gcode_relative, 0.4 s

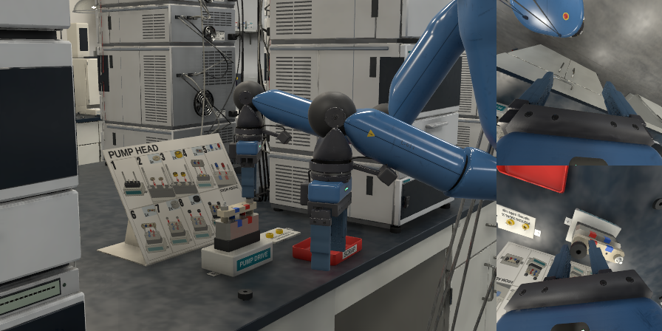R 570 -138 175, 0 0 -100, -25 97 0, 36. L 264 287 182, 0 0 -100, 0 100 0, 94. Base. Camera 16 1274 506, 36 -92 -18, -93 -37 0

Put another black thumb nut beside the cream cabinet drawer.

T1 G91 G1 X-0.6 Y-0.1 Z-0.1 A-0.2 B0.0 C-51.3 S35.8
